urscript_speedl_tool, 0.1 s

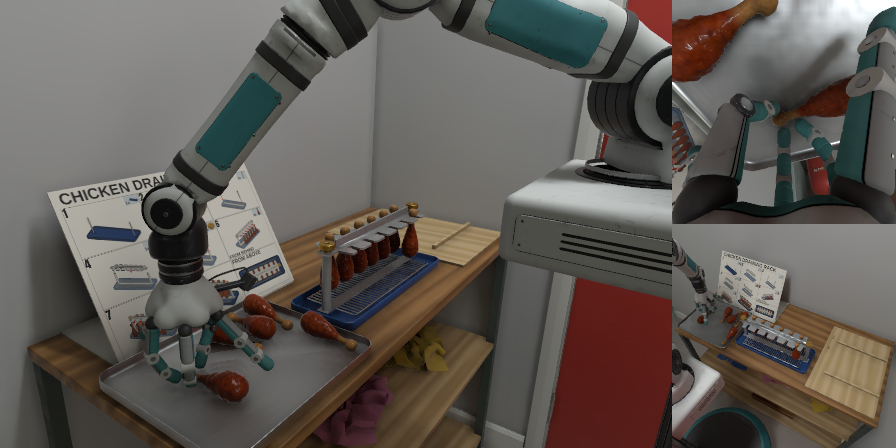R -209 425 613, 1 100 0, -34 0 -94, 28, tips 0 -22 146, 110 -36 132, 13 18 147, -12 17 147, -112 -37 130. Base. Camera 1234, 1 30 95, 100 -2 0

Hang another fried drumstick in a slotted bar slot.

speedl(in_tool([0.001, 0.001, 0.027, 0.00, 0.00, 0.00]), a=5)
rq_move(221)
set_thumb([0.000, 0.000, 0.000])
set_index([0.000, 0.000, 0.000])
set_middle([-0.005, -0.013, 0.002])
set_ring([0.000, 0.000, 0.000])
set_little([0.000, 0.000, 0.000])
set_base([0.000, 0.000, 0.00])
